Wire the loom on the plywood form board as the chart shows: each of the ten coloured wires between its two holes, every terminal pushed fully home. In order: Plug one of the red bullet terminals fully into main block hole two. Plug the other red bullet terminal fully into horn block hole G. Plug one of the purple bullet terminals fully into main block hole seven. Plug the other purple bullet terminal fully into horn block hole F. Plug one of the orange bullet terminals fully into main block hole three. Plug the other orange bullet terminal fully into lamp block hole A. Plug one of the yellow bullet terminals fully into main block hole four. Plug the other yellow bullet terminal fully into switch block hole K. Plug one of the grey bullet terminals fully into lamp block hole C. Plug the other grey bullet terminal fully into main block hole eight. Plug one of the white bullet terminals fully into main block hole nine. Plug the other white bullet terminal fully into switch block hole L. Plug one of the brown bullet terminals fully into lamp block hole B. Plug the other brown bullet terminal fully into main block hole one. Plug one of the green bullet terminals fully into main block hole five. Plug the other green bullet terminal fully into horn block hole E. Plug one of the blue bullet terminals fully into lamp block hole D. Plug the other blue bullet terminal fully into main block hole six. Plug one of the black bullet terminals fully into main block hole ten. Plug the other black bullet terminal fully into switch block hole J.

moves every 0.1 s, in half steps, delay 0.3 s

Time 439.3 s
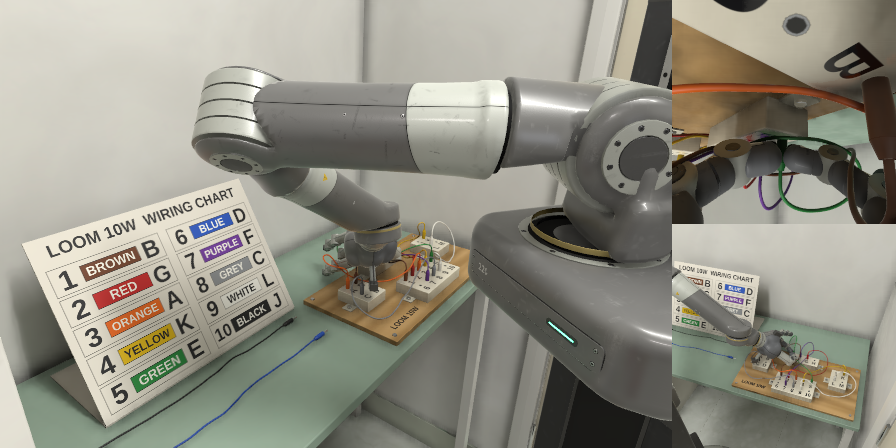C522 R519624505500565576400499501001t500486659i530595676m500510661r470595676e473521387

R498500500t500500497i500517491m500500497r500518490
R498498500t500495499i500521487m500507499r500522486
R500480500t500495499i500518487m500509500r500518487
R500460500500498500500t500494499m500509501
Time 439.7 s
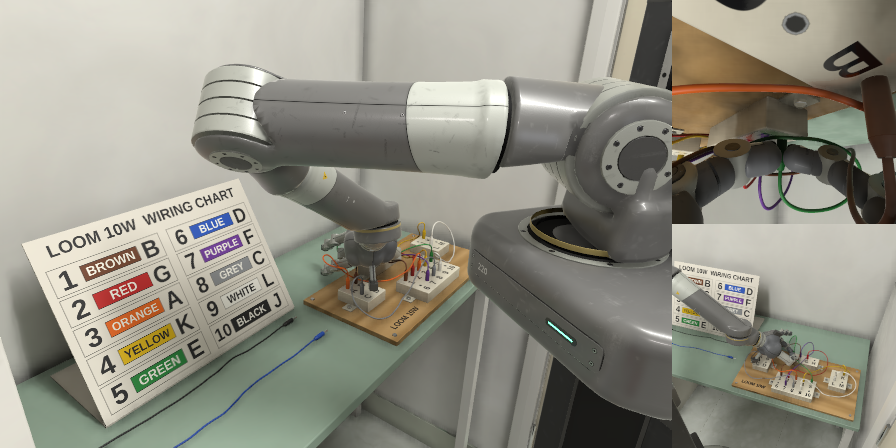C522 R519624505500566575400499501001t500485659i530606671m500509660r470606671e473521387

R500452498492488500500t500497500m500503501r500507494e509434521
R498452498484478501500t500499500i500505496e521414547
R498452496480472501500m500499500
R498452494478470499500t500501500
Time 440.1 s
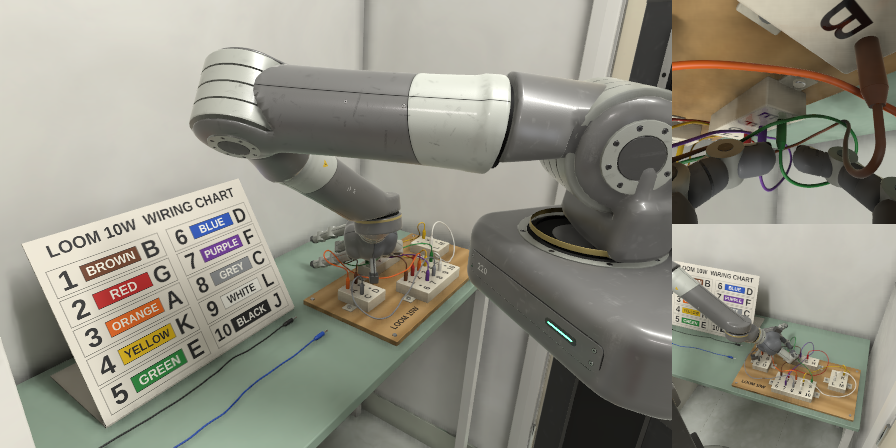C522 R518617505497567574400499497015t500480658i530620661m500518660r470623658e474512388

R496454492478470499500
R494454492478470497500
R495454488478470497500
R493454486478470495500
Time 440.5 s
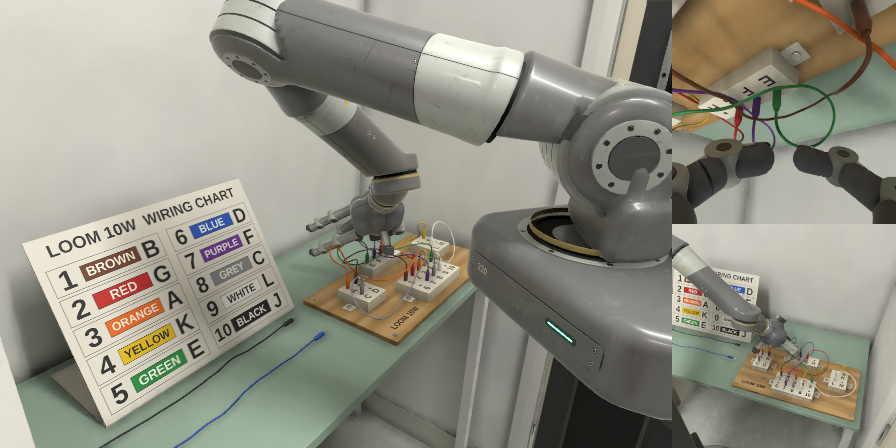C522 R517607503483578561403498476014t500480658i530624657m500517660r470625657e482492399

R491458481478470493500e531446510
R487460479480470493500e524458501
R487464475480470491500
R486466471481470489500
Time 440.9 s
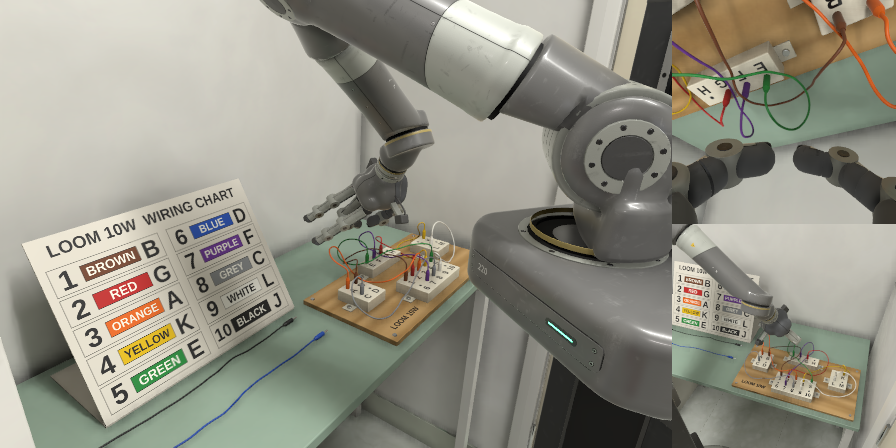C522 R515597500475587543411497455013t500481658i530625657m500517660r470625657e490477404

R484470467481470489500
R480478463481470489500
R478484463483470487500
R478490461485470485500
